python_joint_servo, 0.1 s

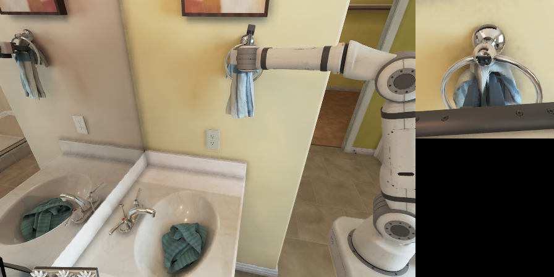R joints 20 13 83 -82 62 92, 558 -387 1518, 13 -98 -16, -99 -13 0, 12. Torso joints 604. Camera 499 548 1694, 18 -84 -51, -98 -21 0
arm.servo_j([0.346, 0.225, 1.449, -1.438, 1.082, 1.598])
arm.gripper.move(0.012)
torso.move(0.604)

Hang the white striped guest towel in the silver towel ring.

arm.servo_j([0.374, 0.229, 1.448, -1.445, 1.036, 1.597])
arm.gripper.move(0.006)
